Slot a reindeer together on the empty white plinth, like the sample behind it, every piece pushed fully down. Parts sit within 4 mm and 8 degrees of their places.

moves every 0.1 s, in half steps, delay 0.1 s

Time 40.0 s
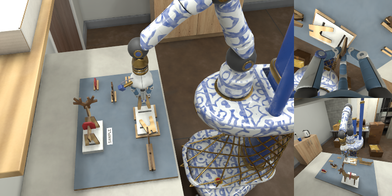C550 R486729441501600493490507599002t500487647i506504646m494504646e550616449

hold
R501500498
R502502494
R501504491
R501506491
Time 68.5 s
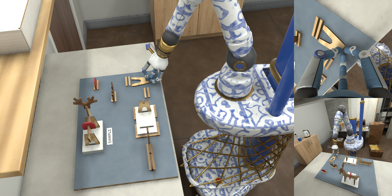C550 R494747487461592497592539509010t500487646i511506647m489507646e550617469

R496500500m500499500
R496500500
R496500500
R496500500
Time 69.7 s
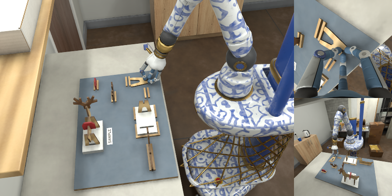C550 R491747487461592497592539509010t500487646i511507647m489507647e548617468

hold
Ri501499499
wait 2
Ri500500501
hold
R499496502
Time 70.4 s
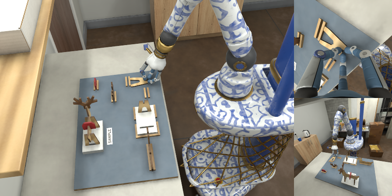C550 R491747487461592497592539509010t500487646i512506646m489507646e549617468

R497492501
R497488501
R498482499
R497480498i499499499
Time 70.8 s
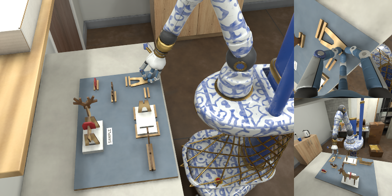C550 R491746487461592497592539509010t500487646i512507647m489507647e550617468

R496480500
R494480501
R494480501501500498500i500498499
R494480498
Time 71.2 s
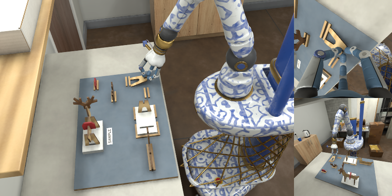C550 R490741487461592497592539509010t500487646i511507647m489507647e553615465

R492480497m501499500
R491482499
R491484499
R494490498i500501500
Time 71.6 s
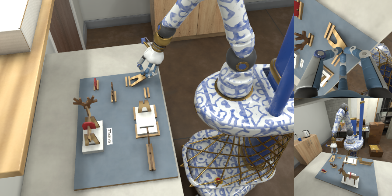C550 R489737487462592497592538509009t500487646i511506646m489507647e556614463

R496496500m499500500
hold
hold
R493494500
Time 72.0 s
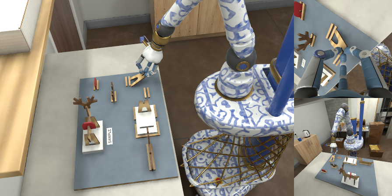C550 R488736487462592497592538509009t500487646i511506646m489507646e556614462

R488488500m499499500
R485486498
R485488498
R482488498i500500501m499498501
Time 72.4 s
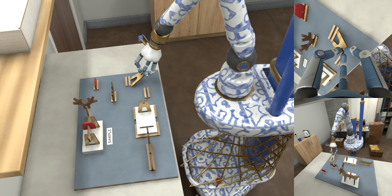C550 R486734486462592497592538509010t500487646i511507646m489508646e556614462

R479488499
R481490497502500494500m499497501
R482494498502500489500i501500501
R487498499501500491500
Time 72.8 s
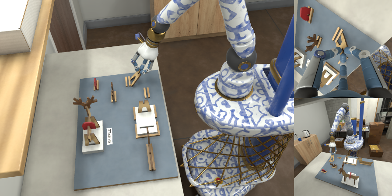C550 R482731486464593498593536509009t500487646i511506646m490507646e555614459

Rm498498501
R497504501i501502501
Rm498499501
hold
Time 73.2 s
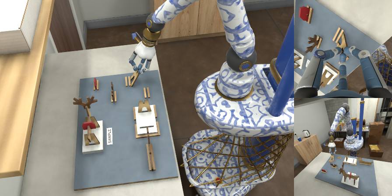C550 R481730486467594497594533509008t500487646i511505646m489505646e554615459

R491502499500500496500i502502501m498501501
R485500498500502488500
R481498497501502484500
R478498498502500482500i502502501m498501501
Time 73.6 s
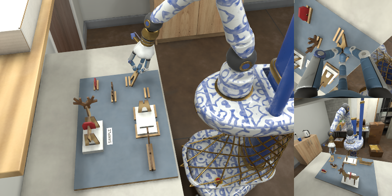C550 R480729486471596498595529509009t500487646i511506647m489505646e551616457

R478500498504500483500
R478502498504500483500
R479502499504500483500m497501501
R484504499502500485500m497502501
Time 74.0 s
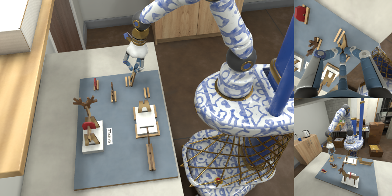C550 R476728485482598499598518509009t500487646i511507646m489506646e545618455

R490504501501500491500
R497506501i503502501
hold
Rm498502502
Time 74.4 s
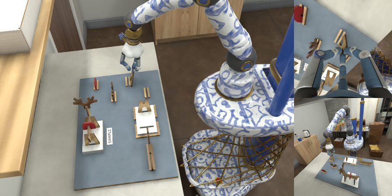C550 R474728485489599500599511510009t500487646i510507646m488506646e541620453

R497506501i503501501
R494506501500500496500
R491506499500500493500
R488506500501502491500
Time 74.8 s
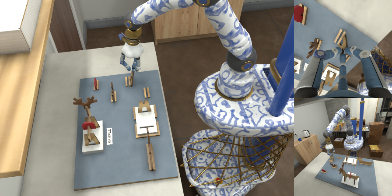C550 R474728485489599500599510510010t500487646i511507646m489506646e541621453

R488506500501502491500i502500501
R488506500501500491500m497503502
R488506500501500491500
R488506500501500491500i502500502m497503503
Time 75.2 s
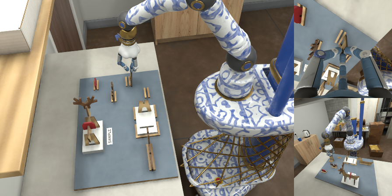C550 R471728485496600500600504509010t500487646i512507646m489506646e535624451

R491506499502500494500
R494506498500500496500m497504503
Ri501500501
R500504500m497504502
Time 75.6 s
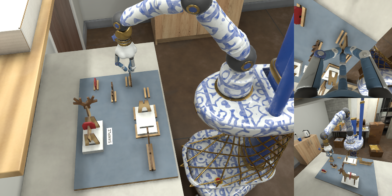C550 R470728485500600501600500509010t500487646i512507647m489506647e533626451

R502500501i501499501
R500490500
R500484500i500499500
R500486500i499500499m500499499
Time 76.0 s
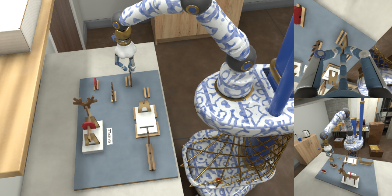C550 R470726485501600501600499509013t500487646i513506648m487509649e534625451

Rm502498498
Ri499500499
Rm501498499
hold
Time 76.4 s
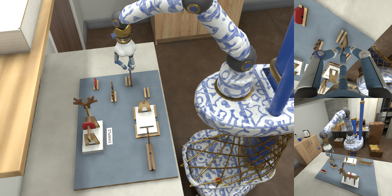C550 R470725485501600501600499509010t500487646i511506647m488507647e534625451

hold
hold
R500496500t500497500i503502500m498502500
R500494500t500491500i507505500m493504500
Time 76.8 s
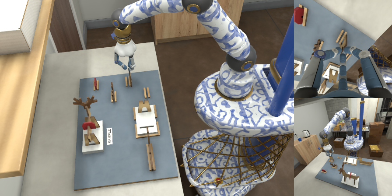C550 R470725485501600501600499509010t500487646i511506647m488506647e534625451

R500494500t500491500i508505500m492505500
hold
Rm497502500
hold
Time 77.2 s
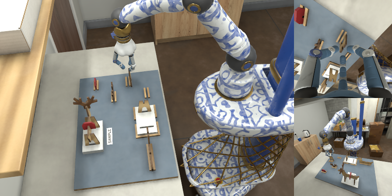C550 R470724485501600501600499509026t500478646i518511647m482511647e534625451

hold
hold
hold
hold
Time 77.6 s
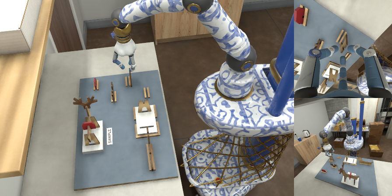C550 R470724485501600501600499509029t500478646i519511647m481511647e534625451

hold
R506516499
R511532498499498502500t500502500i497498500m503499500
R508542498t500504500i495497500m504497500
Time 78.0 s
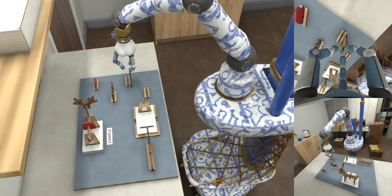C550 R470725485501600501600499509029t500478646i519511647m481511647e534625451

R506546499t500504500m504497500
R502540501t500504500i495497500m504497500
R500528500t500504500i495497500m505498500
R500514500t500504500i495497500m505498500
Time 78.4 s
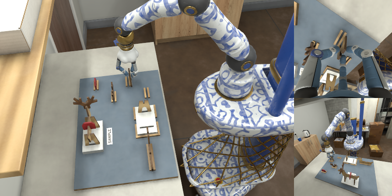C550 R471734485500600500600500510019t500482646i515509647m485508647e531627451

Rt500504501i495497500m505497500
Rt500504501i495497500m505497500
Rt500505500i495497500m505497500
Rt500500499i499499499m505497499
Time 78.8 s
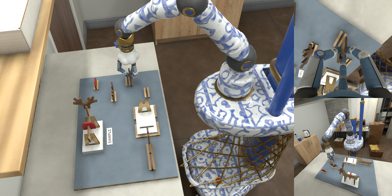C550 R471736485500600500600500510009t500486647i510506647m490506647e531627451

Rm506496499
Rt500507497i493495496m506495496
Rt500513495i487492493m509494494
R500496500t500517492i483490489m512491490
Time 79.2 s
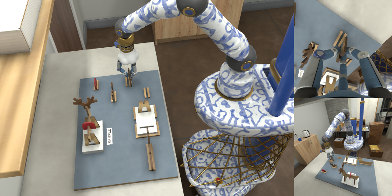C550 R471736485500600500600500510004t500486647i508505647m494504647e531627451

R500484500i485490490
R498470496500498500500t500514493
R488460478498488499500i487489491
R477458454498474499500
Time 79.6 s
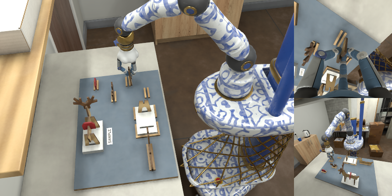C550 R471733484500600500599500511002t500488647i506505646m494505646e532626451

R468466423498456499500
R468474397497438501500
R481484381497424501500
R497492375496418502500
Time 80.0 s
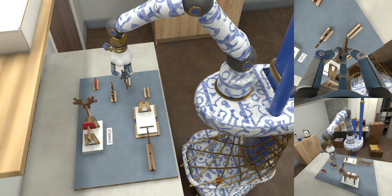C550 R465725466500600499589500547002t500488647i506505646m494504646e535625446

R517498376496416502500
R534502379496414502500i488488490m511490491
R555508388496416502500
R569510399496420502500
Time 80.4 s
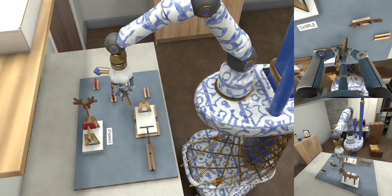C550 R468725443500600497551502586002t500488647i506505646m494504646e539623443

R577512416496430502500
R575514434496442502500
R560512458497460501500
R538510477498476499500i489487491m511490493
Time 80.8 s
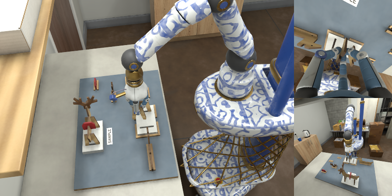C550 R483728424500600495501505600002t500487647i506504646m494504646e549618442

R518506490
hold
hold
R500500500
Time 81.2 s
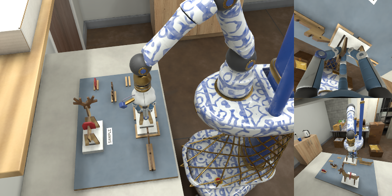C550 R488729421500600495491505599002t500487647i506504646m494504646e551617442

hold
R501502498
R500502496497498501500m509490492
R500504493
R502506494
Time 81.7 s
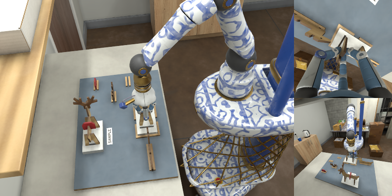C550 R488730420500600494490506599002t500487647i506504646m494504646e551617442

R502508494498500499500
R501508498
R500510500
R500510500
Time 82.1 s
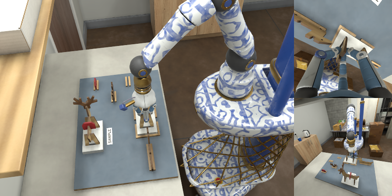C550 R488731419501600493490507599002t500487647i506504646m494504646e550618441

R500508500
R500508500i490487491m508490493
hold
hold
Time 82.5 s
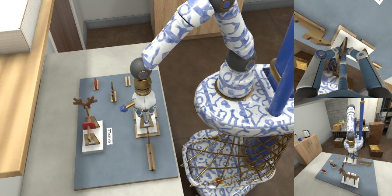C550 R488734419501600493490507599002t500487647i506504646m494504646e548618441

hold
R500502500
R500504500
R500508500
R500510500
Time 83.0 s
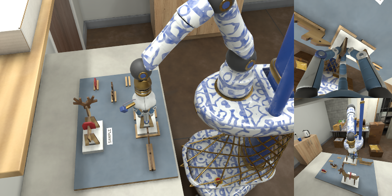C550 R488734419501600493490507599002t500487647i506504646m494504646e548619441

Rt500515492i490486491m507491494
R500498500
hold
R500500500
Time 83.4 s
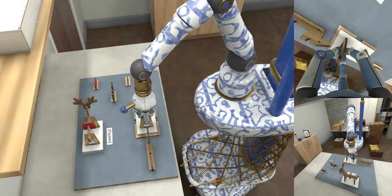C550 R488735419501600493490507599002t500487647i506503646m494503646e548619440

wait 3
Rt500511494i492492494m505493496
R500498500t500503499i498497499m501498499
Rt500499500i501500500m499500500
Rt500499500i501501500m499501500
Rt500499500i502501500m498501500
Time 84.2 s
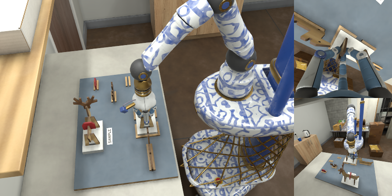C550 R488734419501600493490507599004t500485648i506504646m493504646e548619440

Rt500498499i502501499
Rt500495499i508504500m494503500
Rt500491499i511506500m490506500
Rt500494499
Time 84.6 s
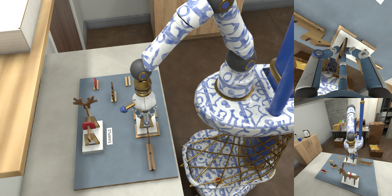C550 R488734419501600493490507599017t500480647i513508646m488507646e548619440

Rt500498500
hold
hold
R500482500i501500500m499501500
